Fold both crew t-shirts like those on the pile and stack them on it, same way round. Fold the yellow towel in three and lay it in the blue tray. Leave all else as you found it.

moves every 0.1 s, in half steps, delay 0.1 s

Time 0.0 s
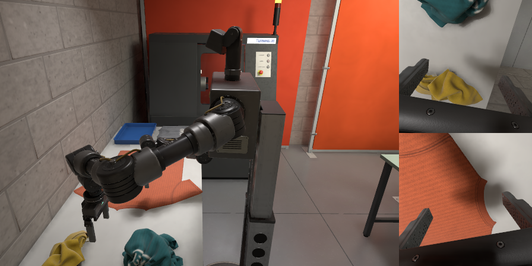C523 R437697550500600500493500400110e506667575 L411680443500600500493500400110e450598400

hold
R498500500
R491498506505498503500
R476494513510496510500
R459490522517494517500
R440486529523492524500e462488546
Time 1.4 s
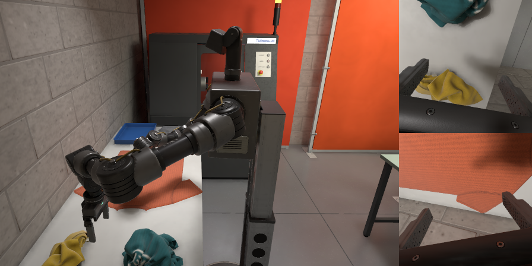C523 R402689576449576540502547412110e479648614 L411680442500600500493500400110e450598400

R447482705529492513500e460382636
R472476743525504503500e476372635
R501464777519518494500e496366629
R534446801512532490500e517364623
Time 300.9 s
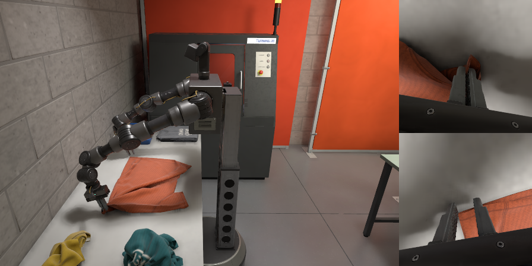C523 R378731689533595500595467501026e413633689 L381730532529596500404529498004e416633547

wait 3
R501492504501504504500
R501480506501508508500
R503470507505510513500 L500500500500502500500
R507470505505512515500
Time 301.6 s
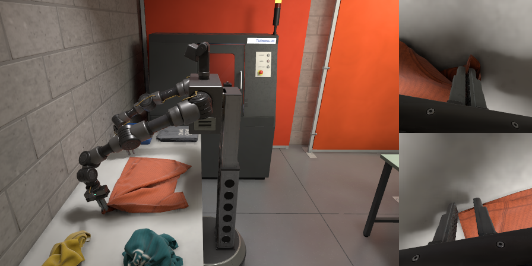C523 R378729690530595500595470499026e412630693 L381730532529596500404529498004e416633547

R515478495503514518500
R526488487501514518500
R540496476501514518500
R550498472501514518500
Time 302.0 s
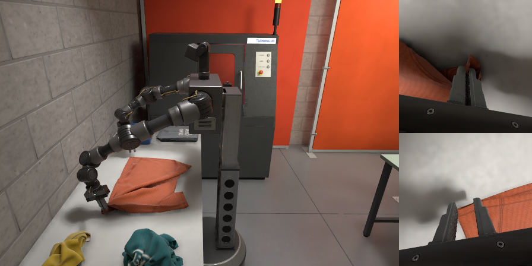C523 R381725689518598500598482489026e413623717 L381730532529596500404529499004e416633547

R557500469501514516500
R556500471501514516500
R550504476499512514500
R542510484498510513500
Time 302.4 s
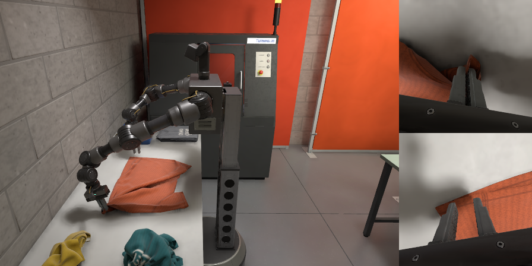C523 R390725684508600500598493481026e415624725 L381730532529596500404529499004e416633547

R533514490500506510500
R523516492499504506500
R513512495501502504500
R506506499
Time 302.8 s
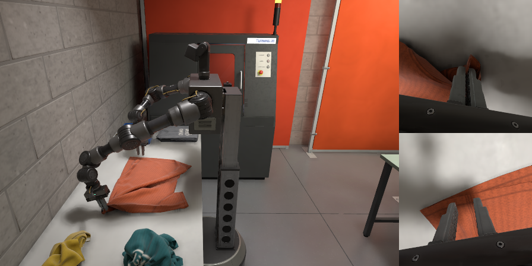C523 R397727681500600500597500476026e418627729 L381730532529596500404529499004e416633547

R502500500500500500500
hold
hold
R497510496
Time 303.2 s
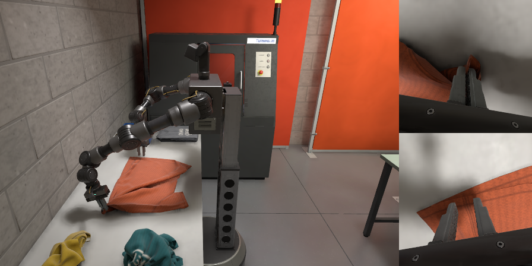C523 R397728681500600500597500476026e418627729 L381730532529596500404529499004e416633547

R495522493500498500500
R496528489500496500500
R496526489500494500500
R499518492
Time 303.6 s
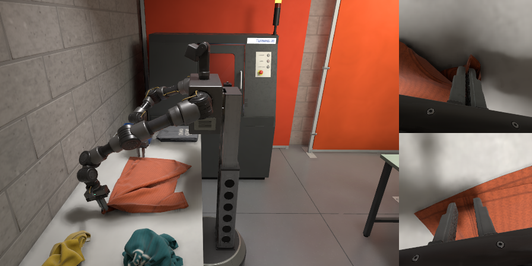C523 R397731680500600500597500477026e418629727 L381730532529596500404529499004e416633547

R497508496
hold
hold
hold
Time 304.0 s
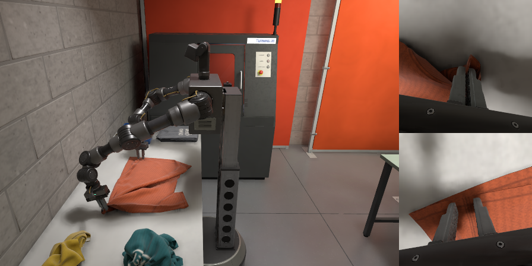C523 R396733679500600500598500478026e418631725 L381730532529596500404529499004e416633547

R500500500
hold
R500502500
hold
R502502500
R502502500
hold
R500502500
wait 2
R500502500500500500490
R500502500500500500490
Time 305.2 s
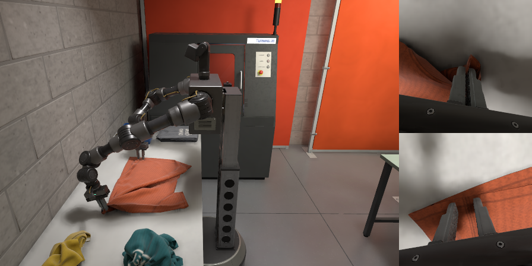C523 R396734679500600500598500478026e418631725 L381730532529596500404529499004e416633547

R500502500500500500490
R500502500500500500491
R500502500500500500492
R500502500500500500494
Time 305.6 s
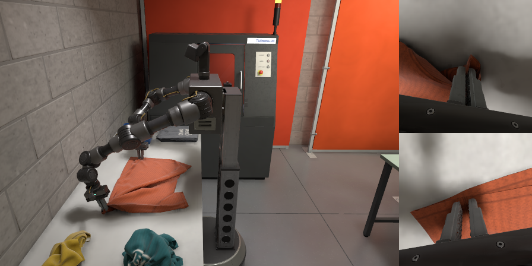C523 R396734679500600500598500478007e418631725 L381730532529596500404529499004e416633547

hold
R500502502500500500495
hold
hold
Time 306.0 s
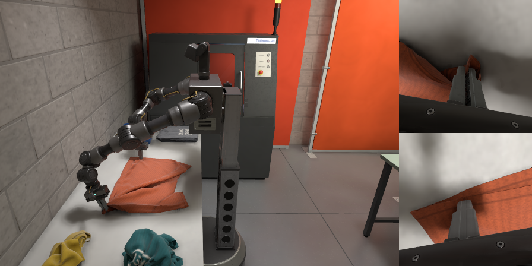C523 R396734679500600500598500478000e418631725 L381730532529596500404529499004e416633547

R500504500
hold
R500502500
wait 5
R498490500500498500500
R498482500500496500500
R496474501500494500500
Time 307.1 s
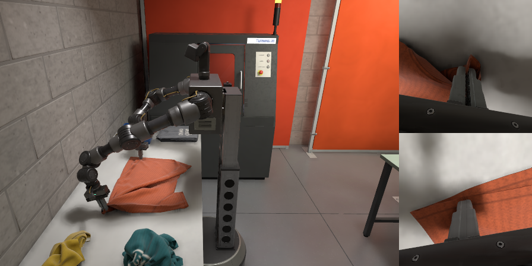C523 R396733679500600500598500479000e418631725 L381730532529596500404529499004e416633547

R498472500500494498500
R498470500500494498500 L502498500
R498472500
R498482500
